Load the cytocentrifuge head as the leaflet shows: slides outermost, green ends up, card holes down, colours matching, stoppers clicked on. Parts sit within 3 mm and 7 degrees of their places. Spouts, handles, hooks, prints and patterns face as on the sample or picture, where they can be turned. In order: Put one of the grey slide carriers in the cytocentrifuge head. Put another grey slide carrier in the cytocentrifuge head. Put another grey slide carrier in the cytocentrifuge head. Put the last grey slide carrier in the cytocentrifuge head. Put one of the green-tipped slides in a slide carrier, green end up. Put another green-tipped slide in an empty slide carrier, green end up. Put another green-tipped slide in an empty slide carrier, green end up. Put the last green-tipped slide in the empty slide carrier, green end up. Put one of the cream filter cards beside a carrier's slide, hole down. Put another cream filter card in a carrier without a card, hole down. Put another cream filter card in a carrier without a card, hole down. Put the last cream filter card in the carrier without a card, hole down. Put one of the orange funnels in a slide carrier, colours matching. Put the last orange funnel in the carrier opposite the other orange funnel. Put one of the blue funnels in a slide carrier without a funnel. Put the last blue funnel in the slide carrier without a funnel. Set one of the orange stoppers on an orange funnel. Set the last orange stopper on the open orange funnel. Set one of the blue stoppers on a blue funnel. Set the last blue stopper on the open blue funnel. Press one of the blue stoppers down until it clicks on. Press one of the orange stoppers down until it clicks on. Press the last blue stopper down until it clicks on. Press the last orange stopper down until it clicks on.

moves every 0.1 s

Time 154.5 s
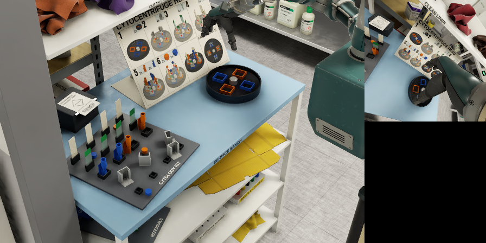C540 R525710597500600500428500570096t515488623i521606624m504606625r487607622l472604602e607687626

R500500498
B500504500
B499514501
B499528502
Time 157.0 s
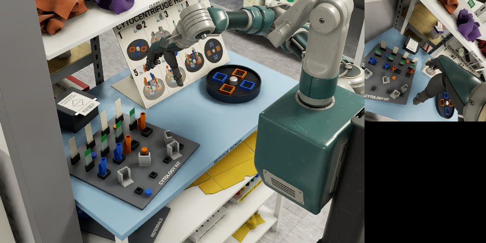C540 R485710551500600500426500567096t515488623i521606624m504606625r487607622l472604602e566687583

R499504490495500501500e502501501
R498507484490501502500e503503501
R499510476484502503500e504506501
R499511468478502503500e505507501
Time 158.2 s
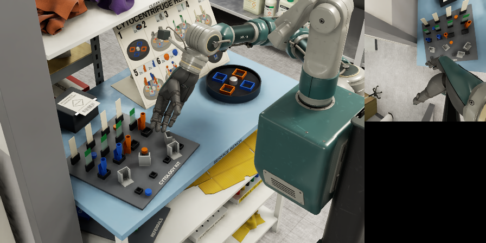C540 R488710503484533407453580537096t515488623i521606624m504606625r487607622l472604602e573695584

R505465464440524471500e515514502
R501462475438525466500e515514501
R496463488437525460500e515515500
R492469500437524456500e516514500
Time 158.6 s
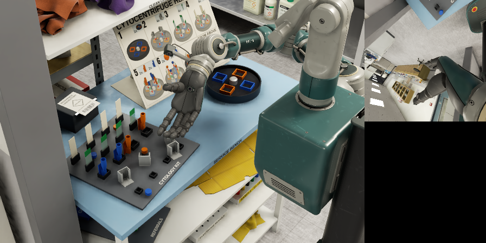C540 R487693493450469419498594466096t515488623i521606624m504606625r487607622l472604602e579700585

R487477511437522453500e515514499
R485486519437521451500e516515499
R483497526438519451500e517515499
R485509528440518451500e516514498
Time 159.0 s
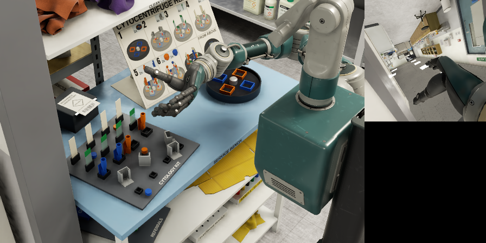C540 R480687502409470471521525406096t515488623i521606624m504606625r487607622l472604602e584704585

R486520529443517452500
R490528527445516454500
R494534524448516457500
R499538520453516461500
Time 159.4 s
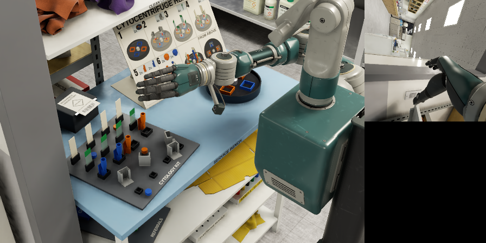C540 R475699514403525497489447416096t515488623i521606624m504606625r487607622l472604602e590708584

R503539515458515464500
R506538512463514468500
R508534509468513472500e510503499
R509530506473512476500e508501500
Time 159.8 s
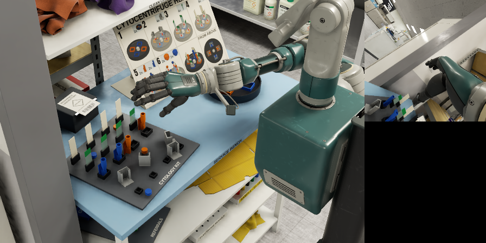C540 R478716520423563491445427459096t515488623i521606624m504606625r487607622l472604602e594712583

R509525503479510480500
R508520501484508485500
R506513500490505490500
R503506499495503495500
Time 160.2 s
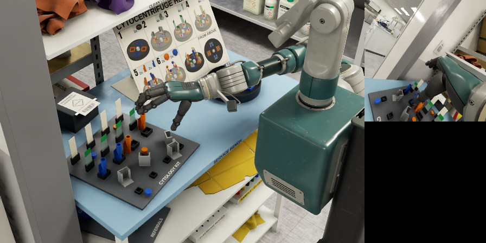C540 R481725521438576481426435483096t515488623i521606624m504606625r487607622l472604602e596713583

R501501499498501498500
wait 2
R500500498501500500500
hold
Ri499500500m500496500
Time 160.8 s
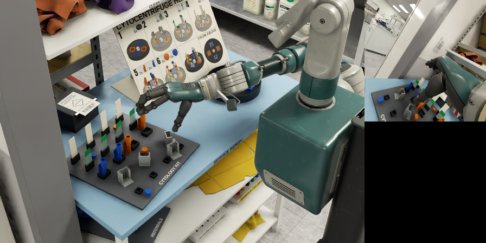C540 R482725521439577481424436485096t515488623i521606624m504606625r487607622l472604602e596713583

R500499499i498500500m500476497r500484501l500495502
Ri496500500m501450480r500456492l502471507
Ri495500500m502446456r502439465l506443491
Rm502467457r503454448l507443463
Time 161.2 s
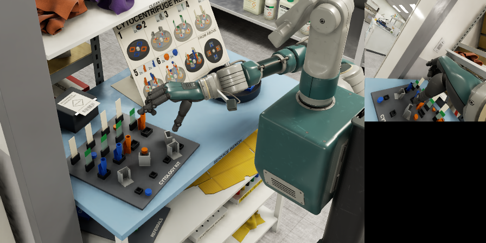C540 R482725521439577481424436485077t515488623i517606624m505555603r488559610l474570608e596712583

Rm501489475l504469455
Rm500498493l501493468
Rm500499495l500500490
R499500498t500501501i500498501r500501496l501500496
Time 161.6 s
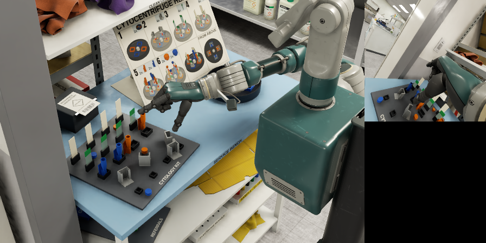C540 R482725521439577481425436485071t515488623i515604624m506544577r490539570l478538562e596712583

R497501497502499499500t500507501i500493501r500501496
R494503496504498497500t500511501i500488501l500501498
R489506495508497494500t500514501i500488500
R485509494511496492500i500489500
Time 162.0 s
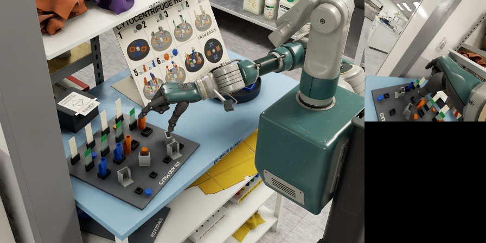C540 R480726520441579483423439482058t515495624i515593626m506544574r490540566l479539560e591710584

R481511492514494490500i500496500
R480513491515494490500t500503499i500496500e461469502
R480513491516494490500t500504500i500501500e459469498
R481513491516494491500t500507500i500491499m500500499r500500499l500500499
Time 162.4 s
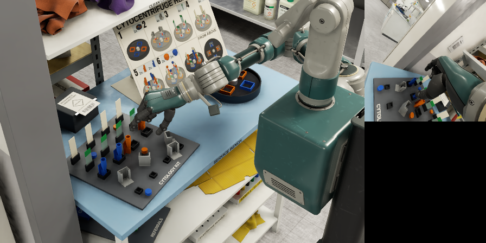C540 R472732518455589497418457463044t515506625i515586626m506544574r490540566l479539560e576699584

R481513490517494491500t500498500i500499500m501500500r500499500l501500500
R480514490517494492500t500502500i500499500m500500501r500499500
R480515490517494492500t500506500i500494500m500499500r499500500
R481516491517494493500t501523497i502477496m500500497r500501498l500500498
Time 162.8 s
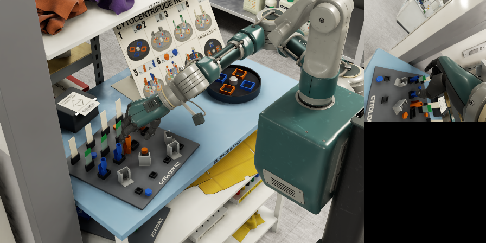C540 R465738516465592515418477448038t515509625i515581625m506543574r490540566l479539560e559690580

R482516491517494494500t500499500i500502500m500500499r500501500l499500500
R483517491517494495500t499498500i499507501m500500501l500500501
R486516492514495496500t499490500i498514501m500500502r500500501l500500501
R491516494511497497500i500505500e479494486
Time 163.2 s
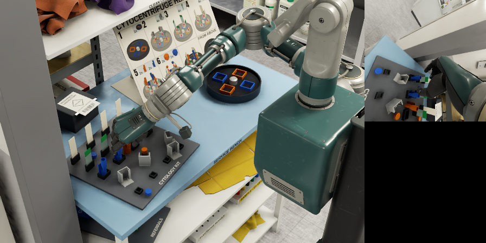C540 R458745514470590533421496438033t515513625i515580626m506543574r490541566l479539560e546686573

R495512496e488500492
R498509498503499500500e495504497
R500506499e499505500
R501504499500500500500
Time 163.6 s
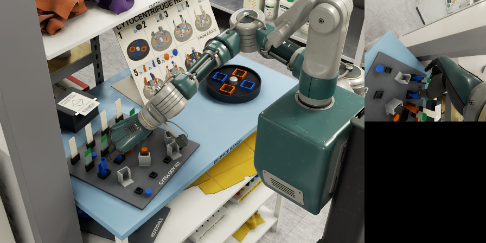C540 R457749514470588538422501437037t515511624i515583625m506543574r490540566l478539560e543686571

hold
R500501498
R500500499
hold
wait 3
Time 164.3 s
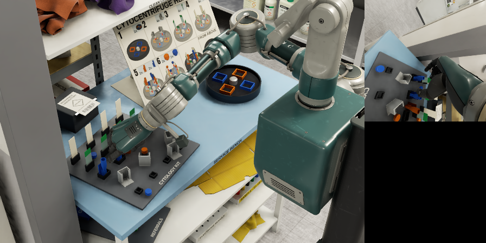C540 R457750513470588537422500437037t515511624i515583625m506543574r490540566l478539560e543686571

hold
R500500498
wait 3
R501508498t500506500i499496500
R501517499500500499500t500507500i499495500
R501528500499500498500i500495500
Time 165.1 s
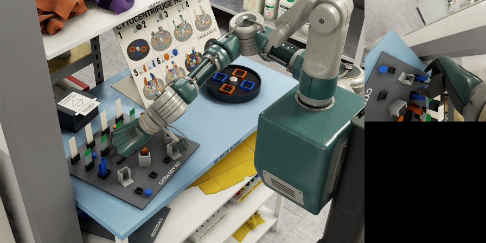C540 R457754514471588537422501437030t515516624i515579625m506543574r490540566l478539560e543689571

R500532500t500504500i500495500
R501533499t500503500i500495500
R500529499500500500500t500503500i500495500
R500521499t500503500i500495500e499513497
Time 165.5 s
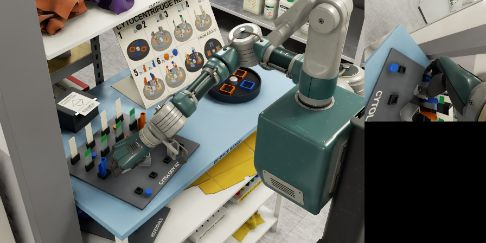C540 R457766514472589536422501437023t515520624i515573625m506543574r490540566l478539560e543698570

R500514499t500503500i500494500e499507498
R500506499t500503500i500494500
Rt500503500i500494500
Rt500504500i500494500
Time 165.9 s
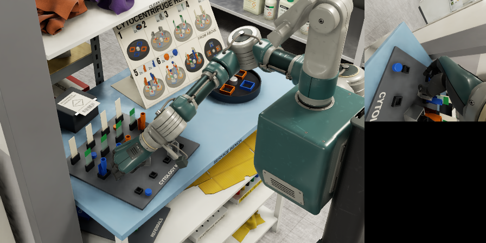C540 R457769514472589536422501437016t515523624i515566626m506543574r490540566l478539560e543699569

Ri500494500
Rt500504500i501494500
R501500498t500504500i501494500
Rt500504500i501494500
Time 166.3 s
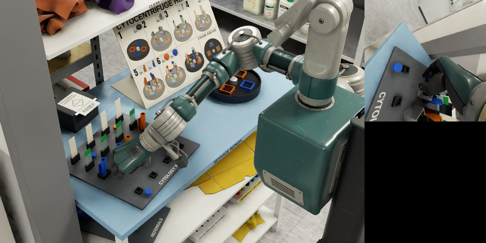C540 R457769514472589536422501437008t515528624i516559626m506543574r490540566l478539560e543699569

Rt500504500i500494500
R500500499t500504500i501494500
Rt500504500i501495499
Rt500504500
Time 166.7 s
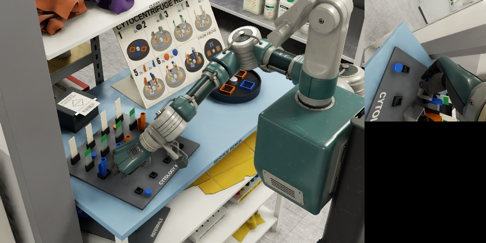C540 R457769514472589536422501437000t515533624i517551625m506543574r490540566l478539560e543700569

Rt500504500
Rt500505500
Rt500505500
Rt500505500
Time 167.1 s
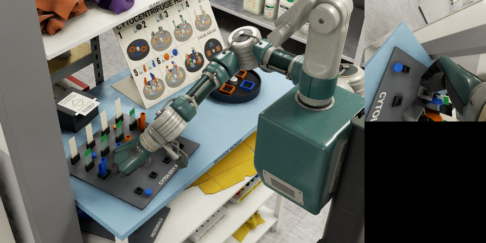C540 R457769514472589536422501437000t515537624i517551625m506543574r490540566l478539560e543700569

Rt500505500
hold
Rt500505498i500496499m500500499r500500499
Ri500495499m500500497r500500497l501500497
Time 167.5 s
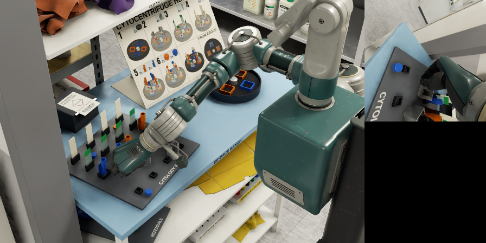C540 R457769514472589536422501437000t515540624i517552626m506543574r490540565l478539559e543700569

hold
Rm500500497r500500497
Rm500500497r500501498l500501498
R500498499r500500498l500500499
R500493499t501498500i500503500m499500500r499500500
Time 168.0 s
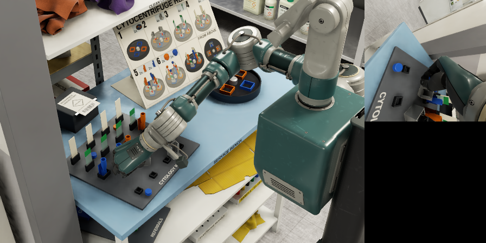C540 R457769514472589536422501437000t515539624i517551625m506544569r490541562l479540556e543699569

R500486499t500486501i498519502m500500503r500500502l500500502
R500479498t500479500i498525501m500500505r500501503l500500503
R500477500t500481500i499523500r500500502l500500502
R498479508i500513497r500500502l500500502
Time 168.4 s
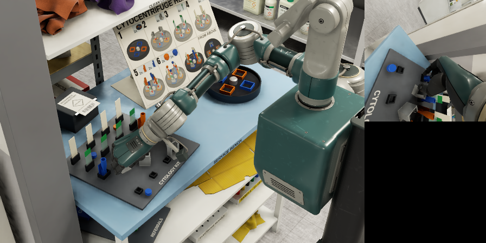C540 R457763514472589536422501437017t515524625i515568628m506543573r490541564l479540558e543695570

R496484516500501499500
R494491525
R494499529500501500500e511492508
R495507524e509498506
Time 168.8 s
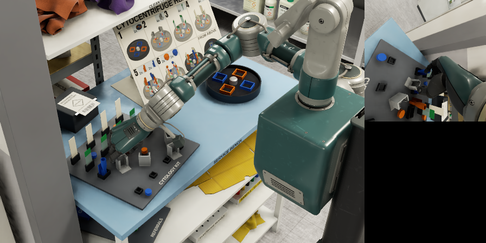C540 R455758523473589536421501438029t515516625i515577625m506543574r490541565l478540559e546690573

R497511514500501500500
R499512504
R500509500
R500505499
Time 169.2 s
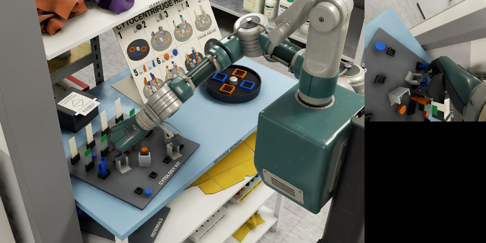C540 R454762527473589536421501439029t515516625i515578625m506543574r490541565l478540559e547692573

R500503498
hold
hold
hold
R500508499t500507500i500495500
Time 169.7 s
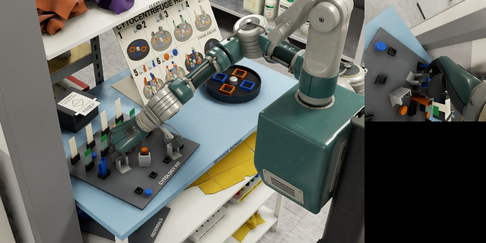C540 R454763527473589536421501439029t515516625i515578625m506543574r490541565l478540559e547693573

R500516499
R500518499t500506500i500495500
R500512499t500505500i500496500
R500506498t500504500i500496500
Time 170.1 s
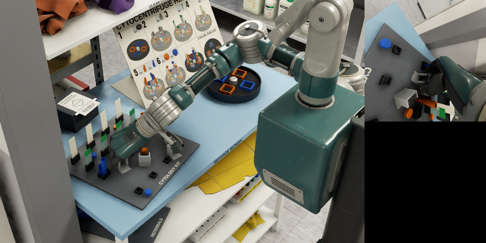C540 R454768527473589536421501439020t515523625i515572625m506543574r490541565l478540559e547697573

Rt500504500i500496500
Rt500501500i500499500
Rt501505499i501495499m500500499l501500499
Rt501510497i501490498m500500497r500500497l501500497
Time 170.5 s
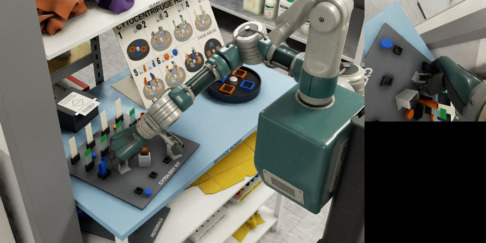C540 R454769527473589536421501439016t515525625i515571625m506543574r490541565l479540559e547697573

R501499499t501511497i501489498
R501496499t501512497i501488497m500500497r500500497
R500489499m500500497r500500497l500500498
R500480499m500500497l500500498
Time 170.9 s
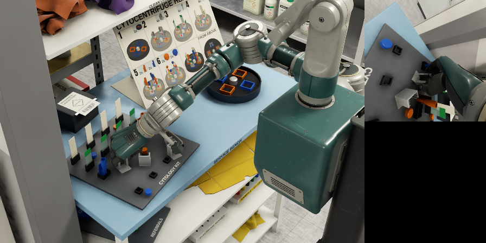C540 R454768527473589536421501439015t515527624i515570625m506544570r490541562l479540556e547696573

R505473503499498500500m500500497r500500497l500501498e507478507
R516470512497496499500e519468514
R529475523496494498500m500500497r500501497l500501498
R538482533496493498500
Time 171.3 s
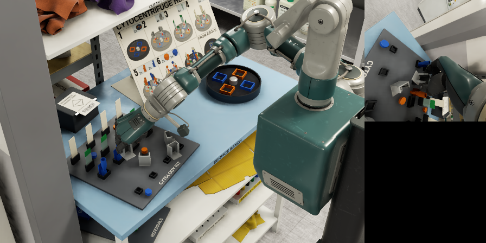C540 R460757531473591532424500435015t515526624i515569625m506544566r490541559l479541554e554686578

R542490539497493498500m500500497r500501498l500501498
R541494544497494499500
R538497546498495499500m500501498r499501499l500501498e549481512
R536499548498495499500e547491509
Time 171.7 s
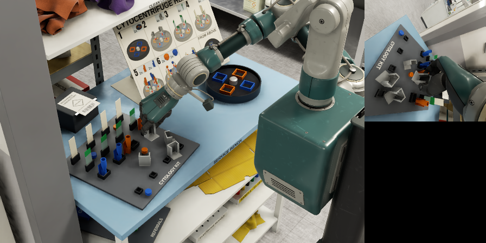C540 R476754548471592526430498429015t515526624i515569625m506544563r490542557l478542551e575678585

R534500549498495499500
R533501551498495500500
R533501551499495500500
R533501551499495500500e540522500
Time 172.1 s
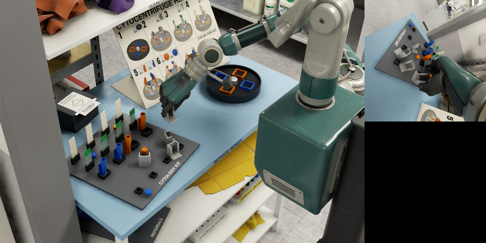C540 R489754569470593521434496425015t515526624i515569625m506545563r490542556l478542551e594683587

R532501550499495500500e532516498
R531501551498495500500e526514497
R531502551498495500500e520513497
R531501551499495501500e513510498
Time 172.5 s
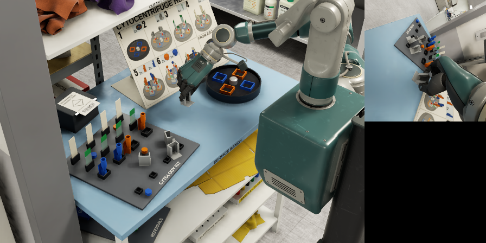C540 R502755590468593516439493421015t515526624i515569625m506545563r490542556l478542551e606689586

R531501551499495501500
R531501551499495500500
R530502551499495500500
R530501550499495500500e487506502
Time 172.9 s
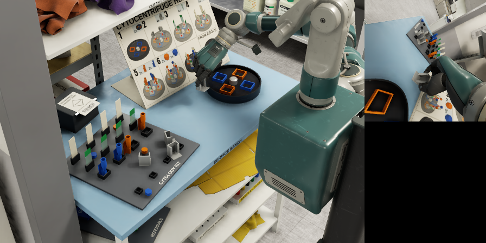C540 R514756611466593512445491417015t515526624i515569625m506545563r490542556l478542551e608693585

R530502549498495500500e478505503
R530502549498495500500
R526504543499495500500
R520506533499496500500
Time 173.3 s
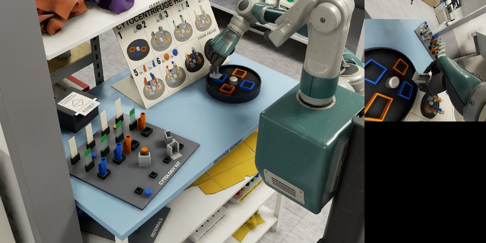C540 R526757630464593507452488413015t515526624i515569625m506545563r490542556l478542551e598696586

R513508518499497500500
R506508506
R502506499
R501503497
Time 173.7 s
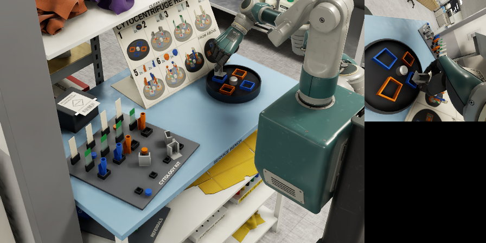C540 R529760636463593505454486412015t515526624i515569625m506545563r490542556l478542551e588699586

R501502497
hold
hold
hold
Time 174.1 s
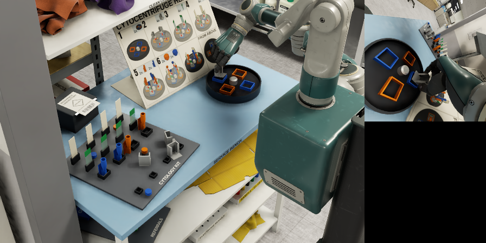C540 R529761636464593505454487412015t515526624i515569625m506545563r490542556l478542551e588700586

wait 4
R500498496
R500497495
hold
hold
